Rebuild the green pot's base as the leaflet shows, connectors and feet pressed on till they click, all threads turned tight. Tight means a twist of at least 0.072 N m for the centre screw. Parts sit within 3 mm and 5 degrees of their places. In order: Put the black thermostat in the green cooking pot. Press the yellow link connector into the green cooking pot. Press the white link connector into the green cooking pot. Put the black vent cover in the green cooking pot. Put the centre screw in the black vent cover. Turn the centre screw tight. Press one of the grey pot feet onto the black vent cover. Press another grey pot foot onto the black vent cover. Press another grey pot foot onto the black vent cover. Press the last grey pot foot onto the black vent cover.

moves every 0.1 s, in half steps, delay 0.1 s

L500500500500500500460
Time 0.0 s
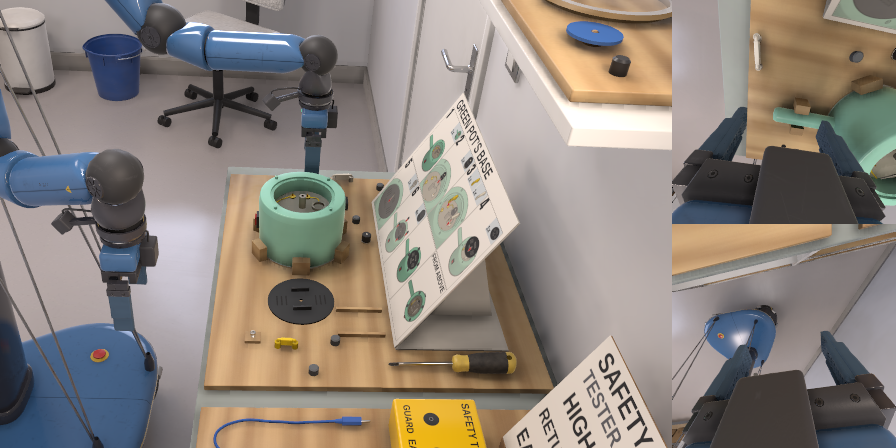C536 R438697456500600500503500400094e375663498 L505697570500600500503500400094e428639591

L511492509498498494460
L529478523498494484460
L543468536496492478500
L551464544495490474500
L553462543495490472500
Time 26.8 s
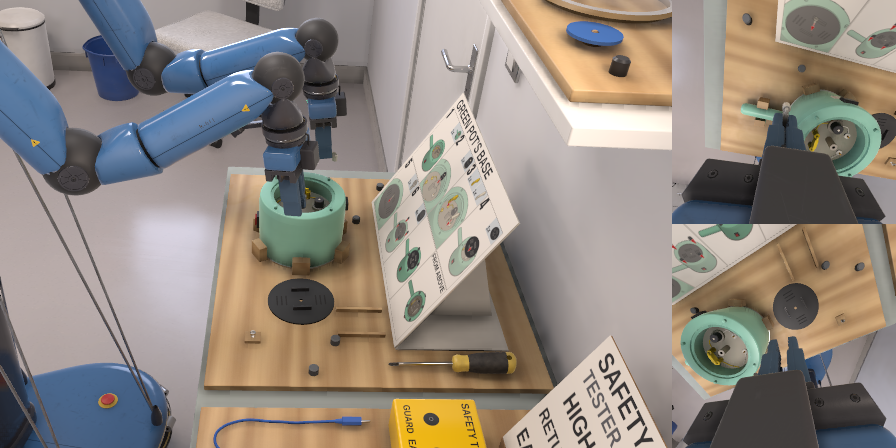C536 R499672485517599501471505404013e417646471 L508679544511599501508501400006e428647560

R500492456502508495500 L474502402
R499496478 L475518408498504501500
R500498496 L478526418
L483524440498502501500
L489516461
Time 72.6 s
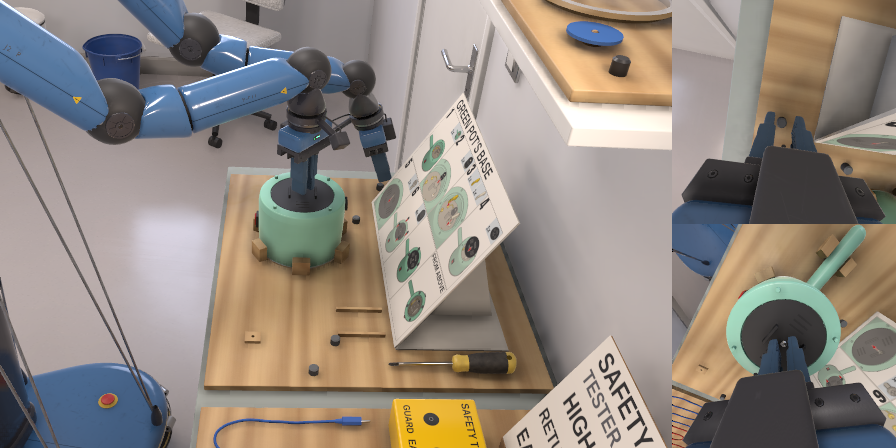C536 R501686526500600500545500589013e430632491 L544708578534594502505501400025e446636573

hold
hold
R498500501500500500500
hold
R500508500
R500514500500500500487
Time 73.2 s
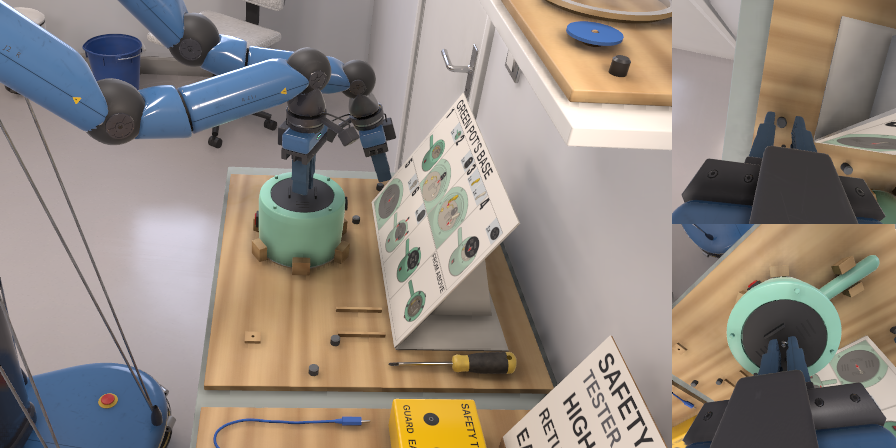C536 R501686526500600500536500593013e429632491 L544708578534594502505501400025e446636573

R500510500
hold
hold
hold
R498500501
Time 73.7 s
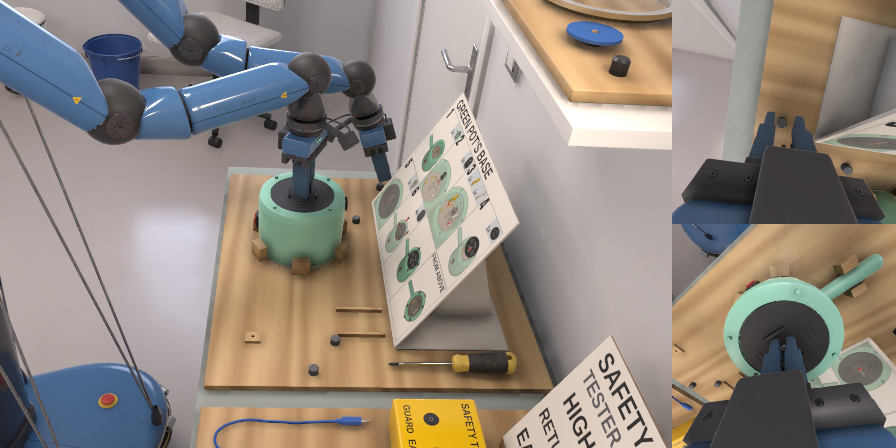C536 R501688526500600500536500593008e429632491 L544708578534594502505501400025e446636573

R498500501500504500500
R498500501500516500500
R498502501500536500500
R498502501500568500500
R500502500500596500500
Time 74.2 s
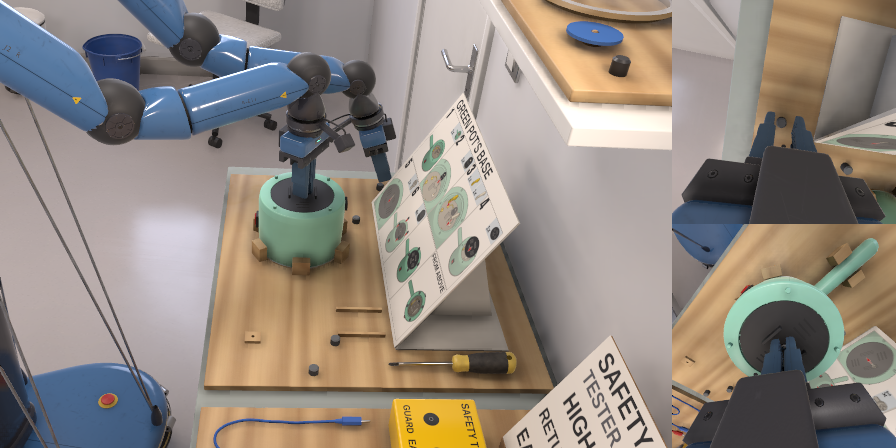C536 R501688526500600500569500572008e429632491 L544708578534594502505501400025e446636573

R500502500501608502500
R500502500503610501500
R500502500500610500500
R500502500500610500500
R500502500500610500500
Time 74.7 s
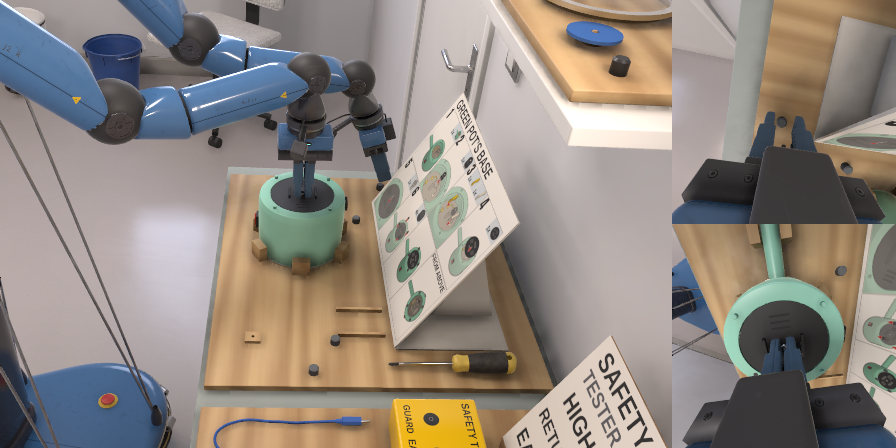C536 R501688526500600500599500488008e429632491 L544708578534594502505501400025e446636573

R500500500500610500500
R500500500502610499500
R500500500502610499500
R500500500501610502500
R500500500501610502500
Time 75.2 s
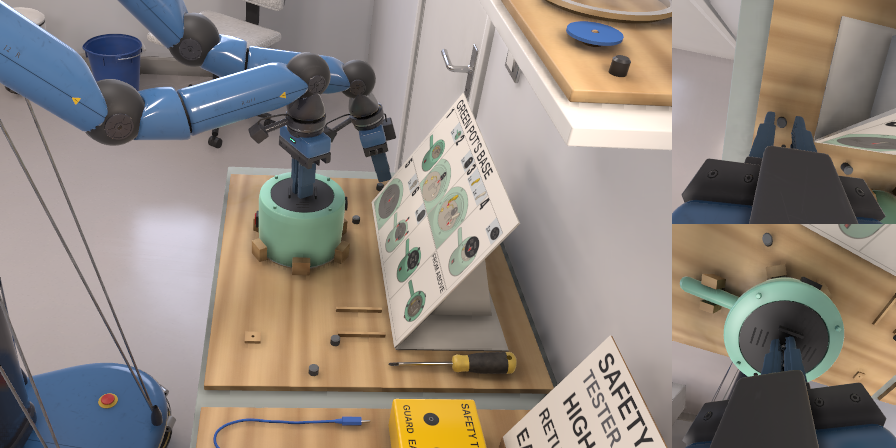C536 R501688526500600500529500404008e429632491 L544708578534594502505501400025e446636573

R500500500500610500500
R500500500500610500500
R500500500502610499500
R500500500502610499500
R500500500500610500500
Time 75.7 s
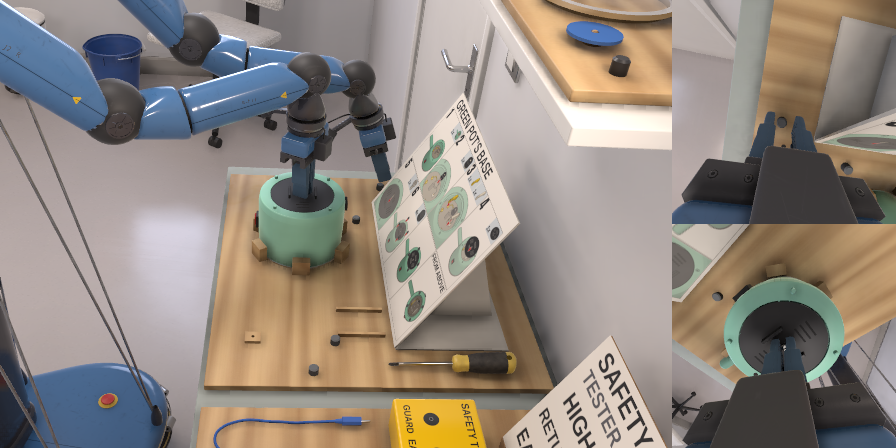C536 R501688526500600500432500427008e429633491 L544708578534594502505501400025e446636573

R500500500500610500500
R500500500500610500500
R500500500500610500500
R500500500500610500500
R500500500502610499500
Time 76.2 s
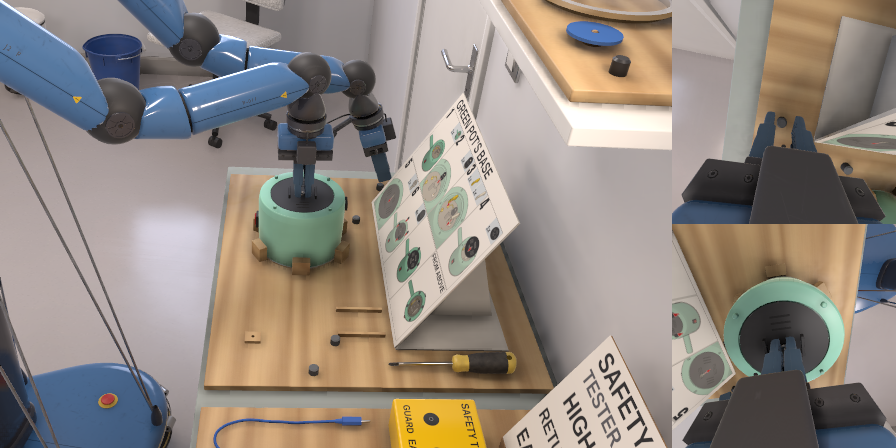C536 R501688526500600500402500522008e430632491 L544708578534594502505501400025e446636573

R500500500502610499500
R500500500500602500510
R500500500500564500505
hold
R500500500500504500500
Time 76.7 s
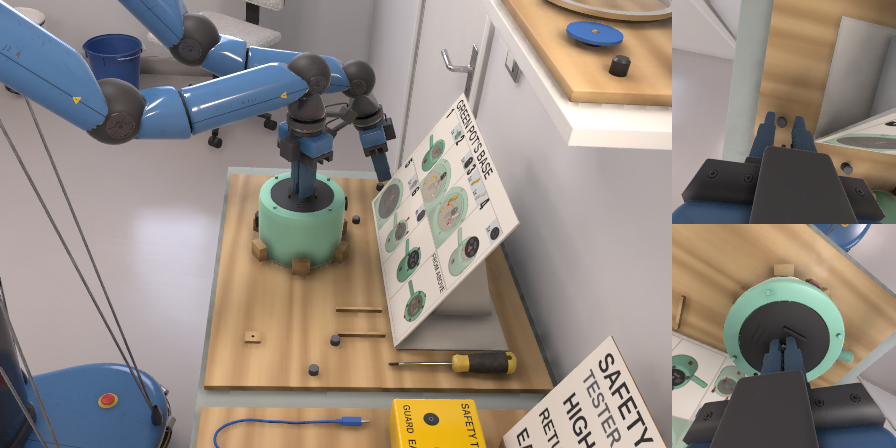C536 R501688526500600500432500573017e429632491 L544708578534594502505501400025e446636573

hold
hold
R498498501500496500500
R498490501500482500500
R500484500500464500500
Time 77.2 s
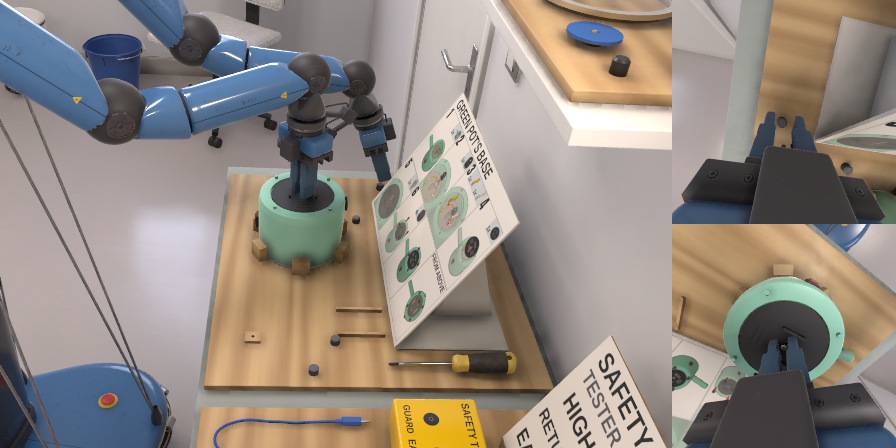C536 R501687526500600500428500569013e429632491 L544708578534594502505501400025e446636573

R500488500500432500500
R500496500500404500500
R499498498500392500500
R499498498500390500500
R498500501500392500500
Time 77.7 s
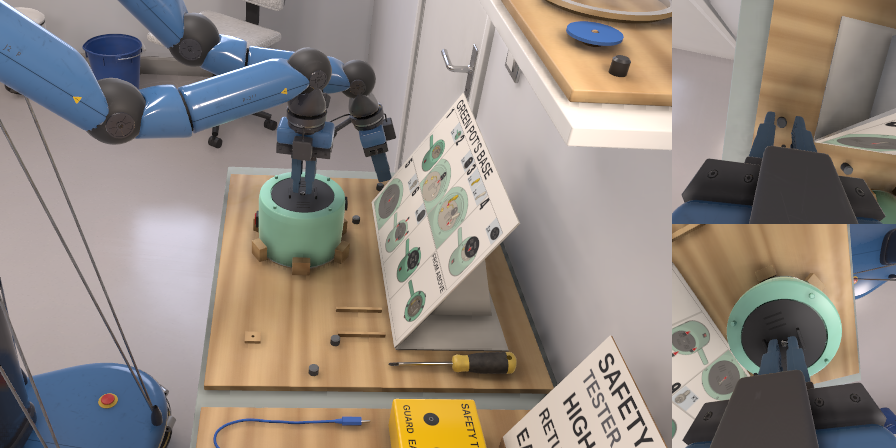C536 R501686526500600500400500491013e430632491 L544708578534594502505501400025e446636573

R498500501499390498500
R500500500499390498500
R500500500498390501500
R500500500498390501500
R500498500500390500500
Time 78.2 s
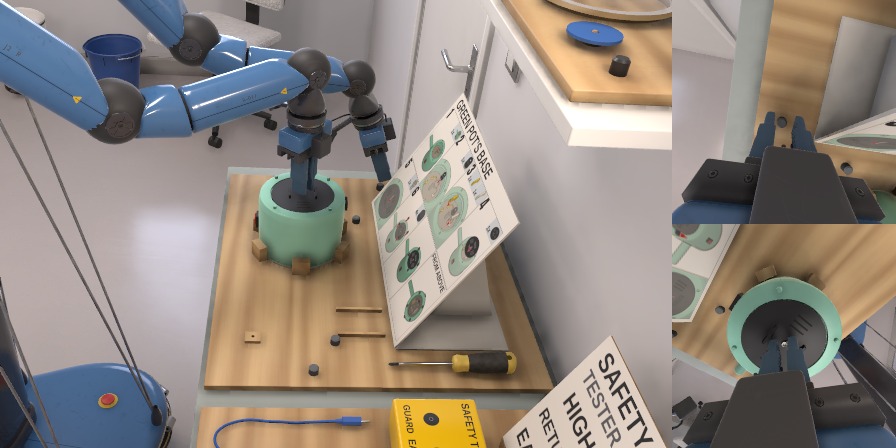C536 R501686526500600500458500409013e430632491 L544708578534594502505501400025e446636573

R500498500500390500500
R499500498500390500500
R497500499500390500500
R498500501500390500500
R500498500499390498500
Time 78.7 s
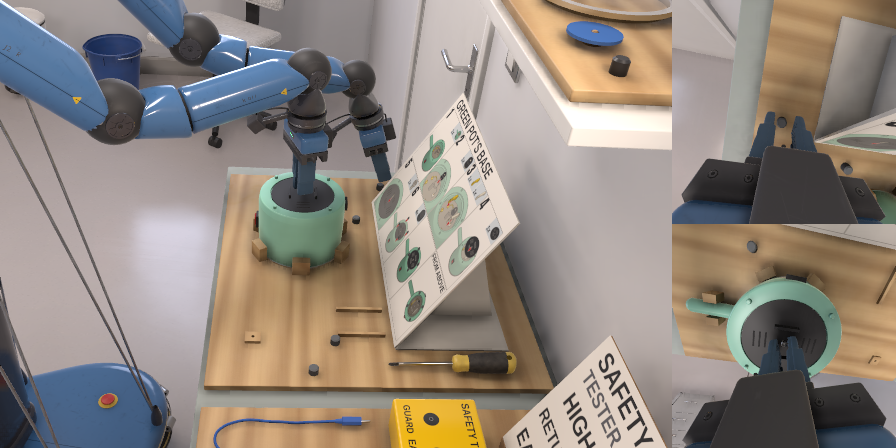C536 R501686526500600500565500424013e430632491 L544708578534594502505501400025e446636573

R500498500499390498500
R498500501498390501500
R498500501498390501500
R500500500500390500500
R500500500500390500500
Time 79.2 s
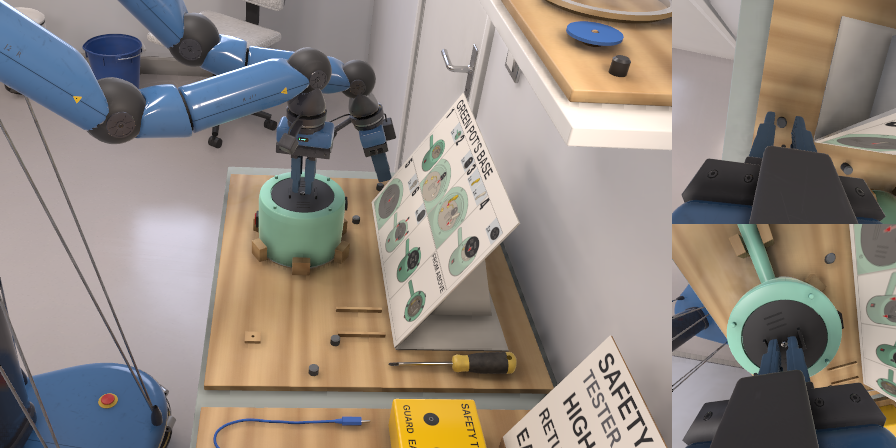C536 R501686527500600500600500508013e430632491 L544708578534594502505501400025e446636573

R500498500500390500500
R500498500499390498500
R500498500499390498500
R500500500500390500500
R500500500500390500500
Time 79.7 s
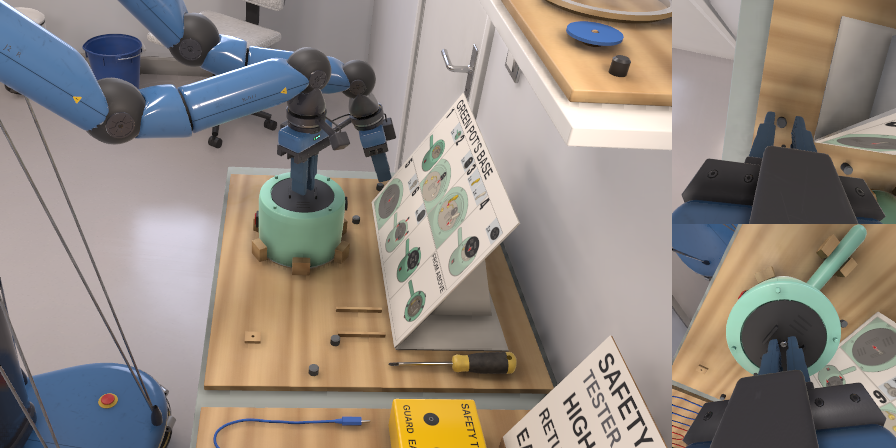C536 R501686526500600500533500594013e430632491 L544708578534594502505501400025e446636573

R499500498500398500500
R497498499500436500500
R498498501500478500500
R500500500
R500500500
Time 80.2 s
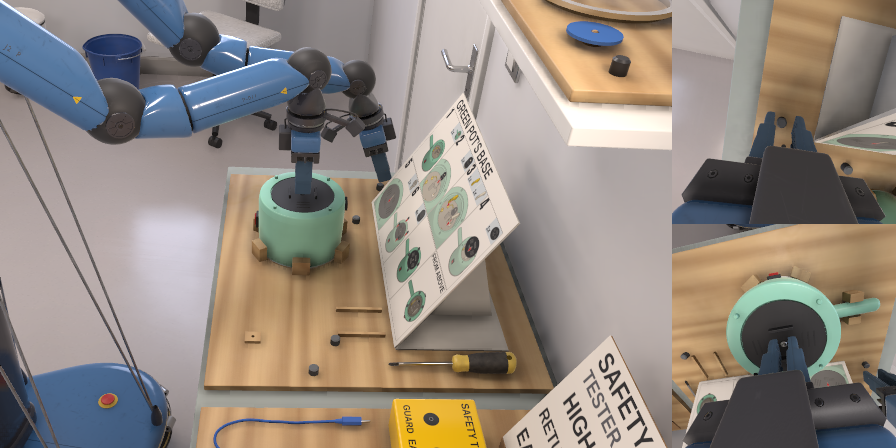C536 R501686526500600500495500600013e430632491 L544708578534594502505501400025e446636573

R500500500
R500508500
R499514498500500500488
R499510498
hold
R500500500
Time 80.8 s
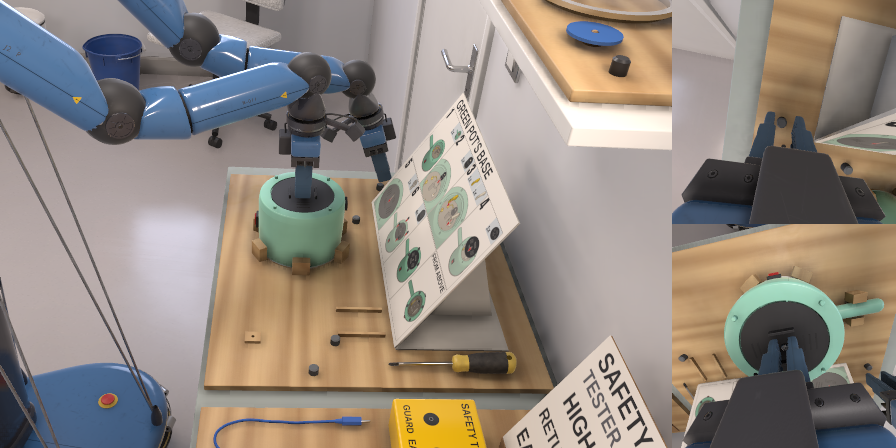C536 R501688526500600500495500600013e429632491 L544708578534594502505501400025e446636573

hold
hold
R500500500500502500500
R500500500500516500500
R500500500500536500500
R500500500500568500500
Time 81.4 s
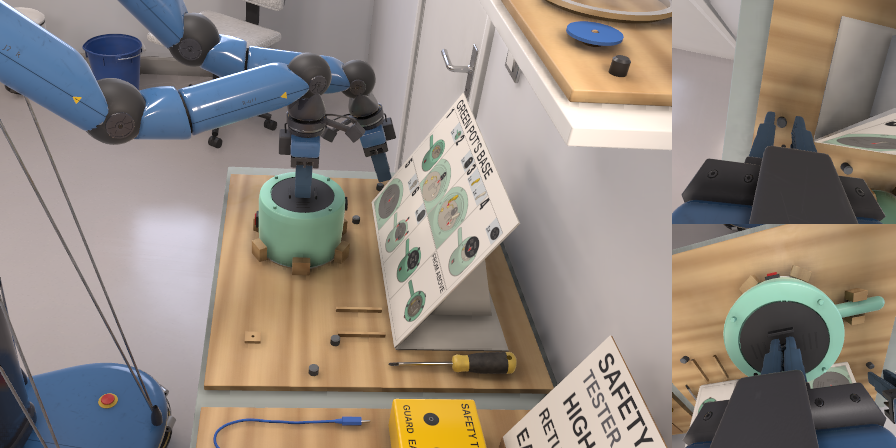C536 R501688526500600500504500600008e430632491 L544708578534594502505501400025e446636573

R500500500500596500500
R500500500500608500500
R500500500500610500500
R500500500500610500500
R500500500502610499500
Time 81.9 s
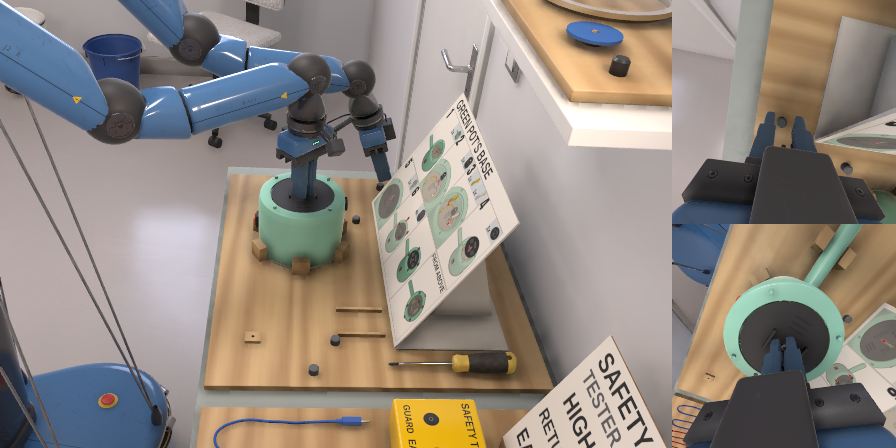C536 R501688526500600500582500557008e430632491 L544708578534594502505501400025e446636573

R500500500502610499500
R500500500500610500500
R500500500500610500500
R500500500500610500500
R500500500501610502500
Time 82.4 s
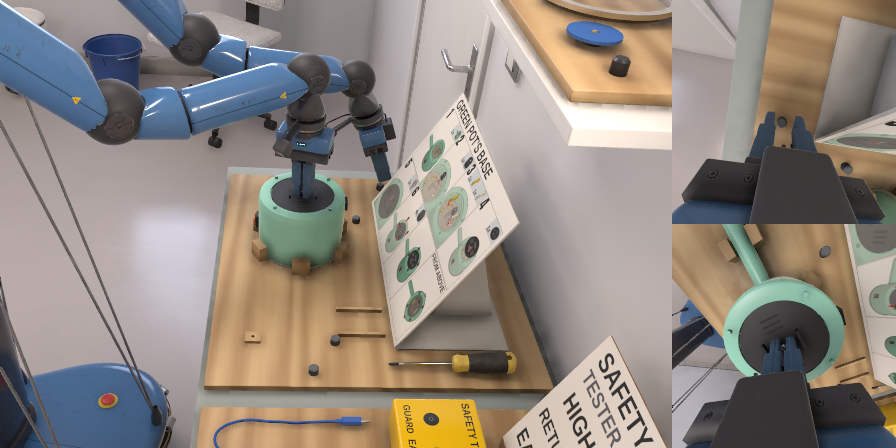C536 R501688526500600500591500457008e429633491 L544708578534594502505501400025e446636573

R500500500501610502500
R500500500500610500500
R500500500500610500500
R500500500502610499500
R500500500502610499500
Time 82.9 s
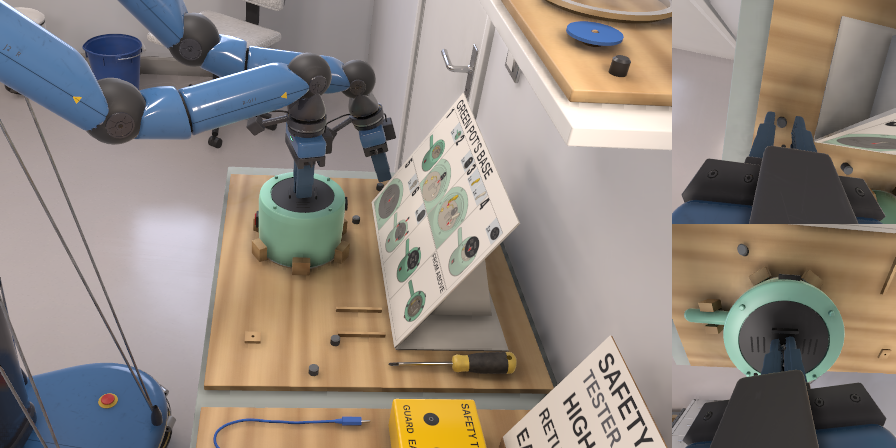C536 R501688526500600500498500400008e429632491 L544708578534594502505501400025e446636573

R500500500500610500500
R500500500500610500500
R500500500500610500500
R500500500500610500500
R500500500500610500500
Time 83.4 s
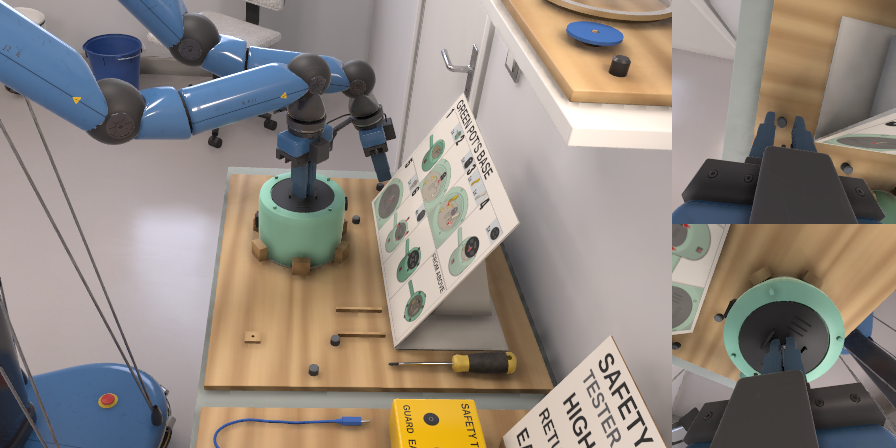C536 R501688526500600500413500451008e429632491 L544708578534594502505501400025e446636573

R500500500502610499500
R500500500502610499500
R500500500500610500500
R500500500500610500500
R500500500500602500510
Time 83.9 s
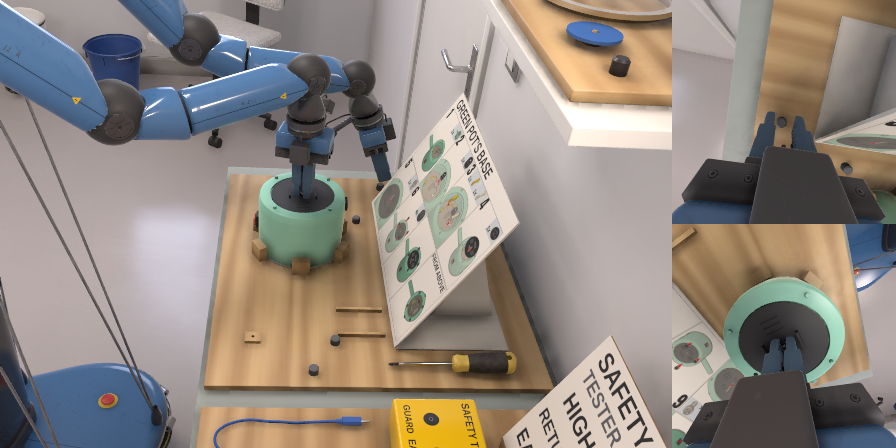C536 R501688526500600500409500542008e429632491 L544708578534594502505501400025e446636573

R500500500500564500505
R500500500500524500500
hold
hold
hold
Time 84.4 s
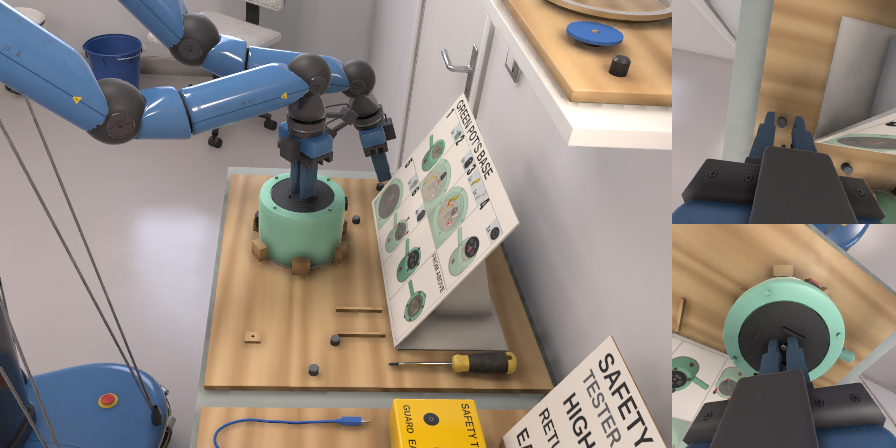C536 R501688526500600500432500573013e430632491 L544708578534594502505501400025e446636573

R500498500
R498488501
R498480501
R500486500
R499494498
hold
